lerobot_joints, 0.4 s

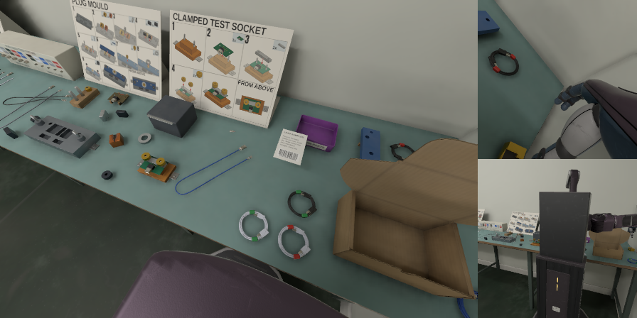R joints 117 73 -123 79 90 -48 0, 535 -473 140, 1 -14 -99, 100 7 0, 71, tips 13 -2 105, 20 81 105, 5 81 105, -8 33 56, -18 33 50. Torso joints 590. Base. Camera 115 24 498, 51 22 -83, 40 -92 0
{"j1.pos": 117.0, "j2.pos": 73.4, "j3.pos": -122.6, "j4.pos": 79.3, "j5.pos": 90.2, "j6.pos": -48.2, "j7.pos": -0.1, "grip.pos": 88, "thumb_x.pos": 12.6, "thumb_y.pos": -2.4, "thumb_z.pos": 104.7, "index_x.pos": 19.8, "index_y.pos": 80.9, "index_z.pos": 105.4, "middle_x.pos": 5.2, "middle_y.pos": 80.6, "middle_z.pos": 105.3, "ring_x.pos": -8.4, "ring_y.pos": 33.4, "ring_z.pos": 55.9, "little_x.pos": -17.7, "little_y.pos": 33.2, "little_z.pos": 49.6, "t1.pos": 589.9, "forward.pos": 0.0, "left.pos": 0.0, "turn_left.pos": 0.0}

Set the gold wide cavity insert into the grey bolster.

{"j1.pos": 113.5, "j2.pos": 75.0, "j3.pos": -123.7, "j4.pos": 80.9, "j5.pos": 85.9, "j6.pos": -44.0, "j7.pos": 5.2, "grip.pos": 87, "thumb_x.pos": 12.7, "thumb_y.pos": -2.3, "thumb_z.pos": 104.7, "index_x.pos": 19.8, "index_y.pos": 81.1, "index_z.pos": 105.3, "middle_x.pos": 5.2, "middle_y.pos": 80.5, "middle_z.pos": 105.2, "ring_x.pos": -8.6, "ring_y.pos": 33.5, "ring_z.pos": 55.7, "little_x.pos": -17.4, "little_y.pos": 33.2, "little_z.pos": 49.5, "t1.pos": 590.0, "forward.pos": -0.1, "left.pos": 0.1, "turn_left.pos": 0.0}
